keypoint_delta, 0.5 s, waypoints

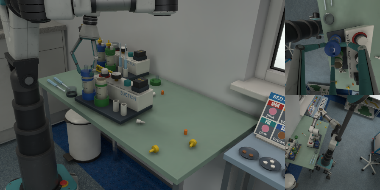R -227 448 1141, -9 99 -13, 99 10 11, 50, tips 0 -31 198, 27 16 199, -28 18 199. Base. Camera 1394, 1 44 90, 100 -3 0

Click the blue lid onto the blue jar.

R488502487539510530510494528t500529491i459475482m542475482 B500500500
